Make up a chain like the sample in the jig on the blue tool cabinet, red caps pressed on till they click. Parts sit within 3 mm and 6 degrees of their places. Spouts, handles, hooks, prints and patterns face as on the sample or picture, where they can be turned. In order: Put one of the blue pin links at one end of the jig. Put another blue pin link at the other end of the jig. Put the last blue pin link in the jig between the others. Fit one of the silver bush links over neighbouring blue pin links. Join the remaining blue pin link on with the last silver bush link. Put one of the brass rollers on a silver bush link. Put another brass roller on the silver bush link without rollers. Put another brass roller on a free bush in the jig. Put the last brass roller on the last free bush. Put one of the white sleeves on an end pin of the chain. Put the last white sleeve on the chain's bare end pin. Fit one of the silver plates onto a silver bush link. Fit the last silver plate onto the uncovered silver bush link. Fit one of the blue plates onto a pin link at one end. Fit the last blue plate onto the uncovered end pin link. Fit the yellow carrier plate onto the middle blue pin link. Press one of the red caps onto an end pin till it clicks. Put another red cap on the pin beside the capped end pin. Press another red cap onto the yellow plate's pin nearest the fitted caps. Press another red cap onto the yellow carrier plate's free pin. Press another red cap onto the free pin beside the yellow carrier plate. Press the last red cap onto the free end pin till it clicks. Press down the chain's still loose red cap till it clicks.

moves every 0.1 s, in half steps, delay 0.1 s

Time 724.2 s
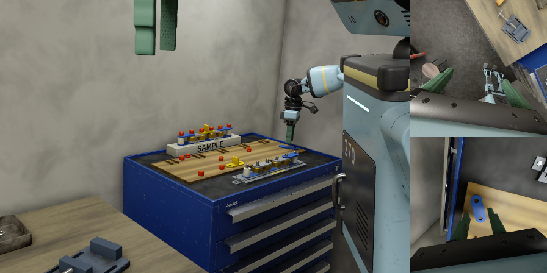C515 R593607640501600500464500407040e646527589 L486508374499600500511500599110e555479350

R500502500
R500506500
R500514500
R500520500
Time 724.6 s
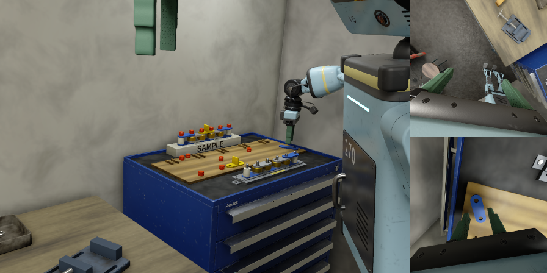C515 R593607639501600500464501407040e646527589 L486508373499600500511500599110e555479350

R500524500
R500522500
R500514500
R500508500500500500460
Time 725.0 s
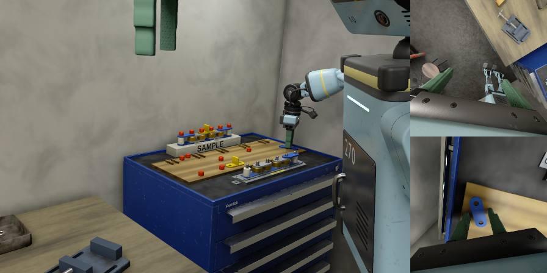C515 R593612639501600500464501407040e644528590 L486508373499600500511500599110e555479351

hold
hold
hold
R500492498
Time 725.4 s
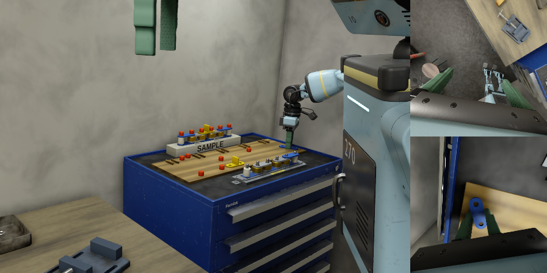C515 R593613640501600500464501407027e644528590 L486508373499600500511500599110e555479350

R500472498
R495450489500496500500
R482428465500490500500e524484486
R465426438500482500500e525482484
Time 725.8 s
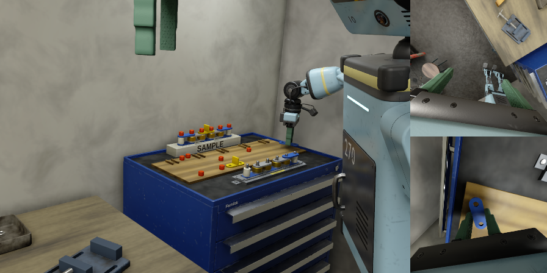C515 R593607638501600500465501406027e646527589 L486508374499600500511500599110e555479350

R450452409500474500500e516486488
R440482391500464500500e505492495
R434496386500456500500e495500503
R434500386498452500500e484506510
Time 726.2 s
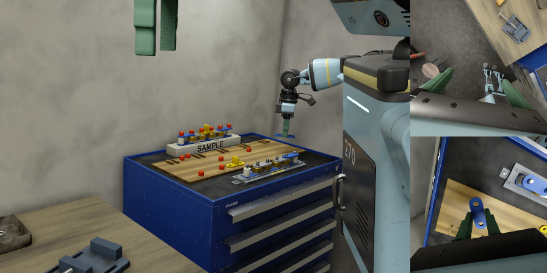C515 R583597621501600501483501401027e649523586 L486508373499600500511500599110e555480350

R436500385498452500500e473510515
R436502385498452499500e460518522
R436500385498452499500e449526526
R436500385498452500500e435532528
